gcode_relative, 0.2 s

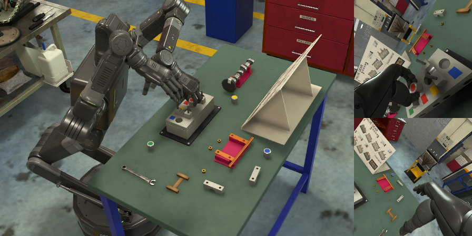R 429 -323 1239, 0 0 -100, 100 0 0, 96, tips 15 -12 123, 21 106 124, 4 106 125, -13 107 122, -28 104 102. L 446 -6 952, 12 26 -96, -92 39 -1, 21, tips 15 -28 124, 23 -64 125, 6 -64 126, -10 -42 56, -22 -42 51. Camera 797 -1372 2119, -22 71 -67, 97 23 -7

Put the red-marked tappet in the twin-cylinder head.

T2 G91 G1 X0.7 Y0.0 Z-2.7 A0.0 B0.0 C0.0 S6.8
